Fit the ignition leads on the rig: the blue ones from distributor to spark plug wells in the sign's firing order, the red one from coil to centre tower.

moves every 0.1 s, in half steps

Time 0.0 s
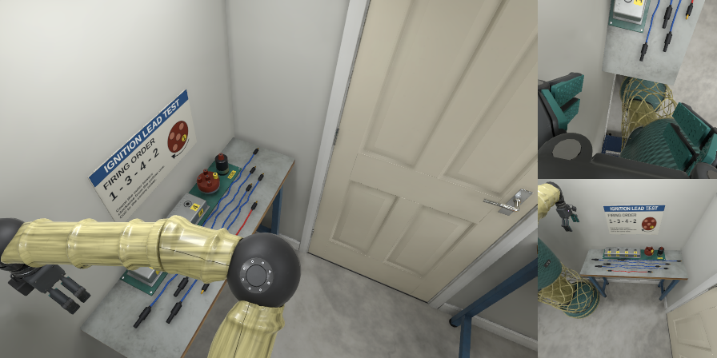C550 R384693325500600500587500451112e502620306

hold
E490497
E464491
E433483
E408477
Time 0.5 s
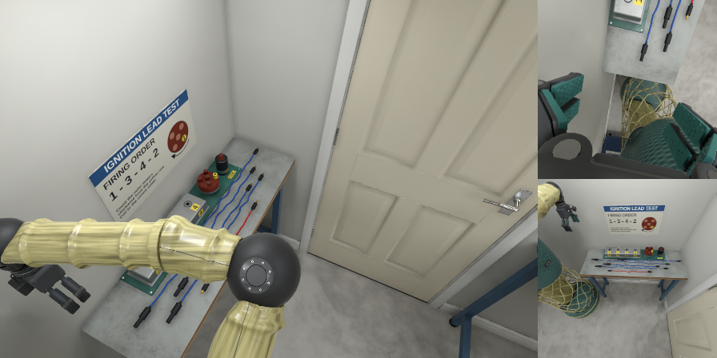C550 R384693325500600500587500451112e502620306

E402476
E418480
E449487
hold
hold
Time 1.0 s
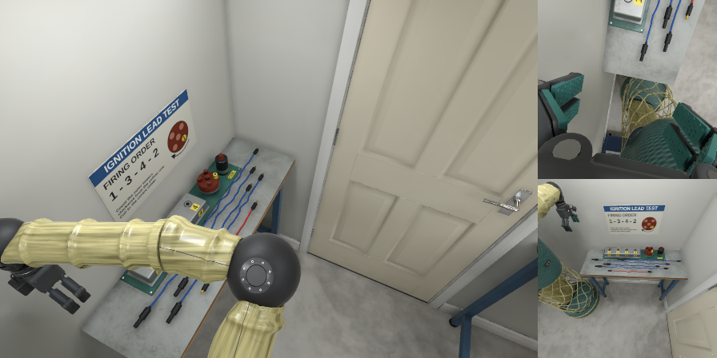C550 R384693325500600500587500451112e502620306

hold
hold
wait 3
B500500495
B500500488
B500500480
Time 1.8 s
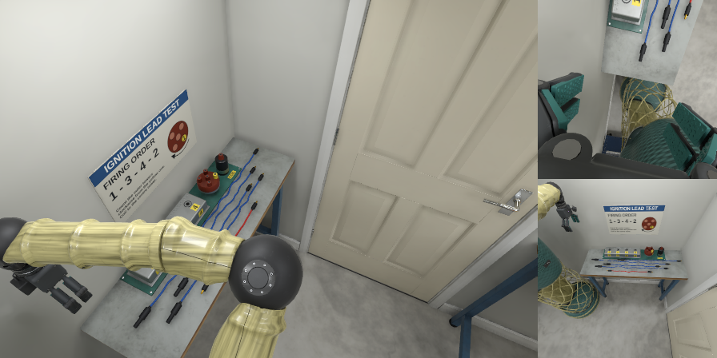C550 R385693326500600500586500449112e503620305

B500500472
B500500464
B500500457
R501500499 B500500450
B500500444
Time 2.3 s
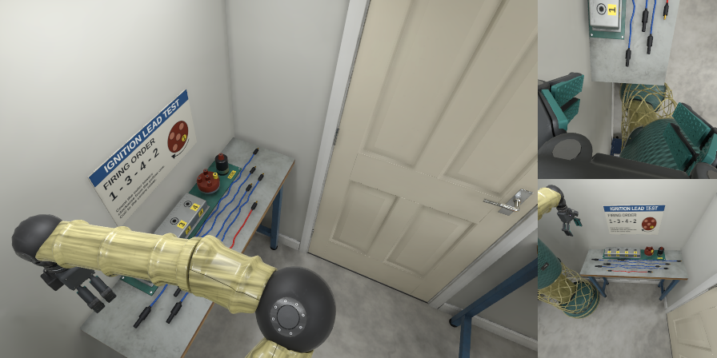C550 R401693328500600500578500437112e515620290

B500500439
B500500434
R500500500 B500500429
B500500426
R501498498 B500500423
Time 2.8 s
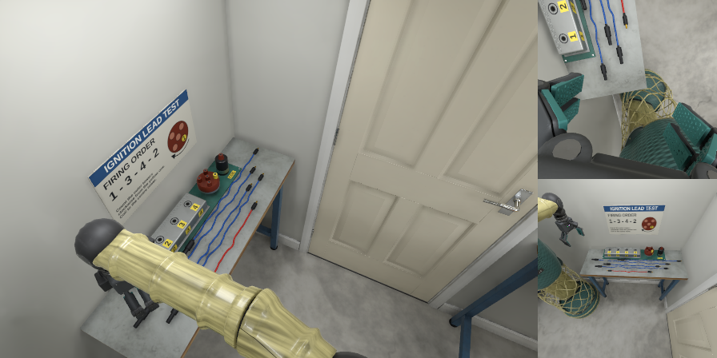C550 R430693325500600500559500419112e530621259

B500500420
R500500500 B500500419
R500500500 B500500418
B500500419
B500500420
